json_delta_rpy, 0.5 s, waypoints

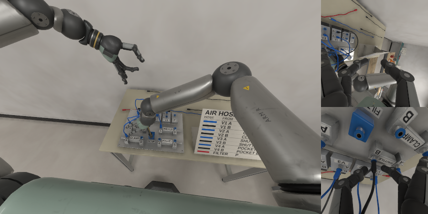R 496 157 945, 38 26 -89, -57 82 0, 31, tips 0 -25 145, 23 101 130, 0 23 147, -23 103 129. L 565 153 1322, 21 -76 -61, 14 -59 79, 29, tips 0 24 145, 23 -103 129, 0 -22 147, -23 -101 130. Base. Head 6 49. Camera 133 11 1553, 65 6 -76, 10 -99 0

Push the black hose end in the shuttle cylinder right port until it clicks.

{"right": {"position": {"x": -5.1, "y": -3.9, "z": 5.8}, "grip": 0.25, "thumb": {"thumb_x": 0.0, "thumb_y": -0.6, "thumb_z": 0.3}, "index": {"index_x": 0.0, "index_y": 0.7, "index_z": -0.6}, "middle": {"middle_x": 0.0, "middle_y": 0.6, "middle_z": -0.1}, "ring": {"ring_x": 0.0, "ring_y": -0.4, "ring_z": 0.1}}, "left": {"position": {"x": 0.4, "y": 0.1, "z": -0.1}, "thumb": {"thumb_x": 0.0, "thumb_y": -0.4, "thumb_z": -0.1}, "index": {"index_x": 0.0, "index_y": 0.6, "index_z": 0.3}, "middle": {"middle_x": 0.0, "middle_y": 0.4, "middle_z": -0.1}, "ring": {"ring_x": 0.0, "ring_y": -1.2, "ring_z": -1.1}}, "head": {"pan": 0.1, "tilt": -0.1}}
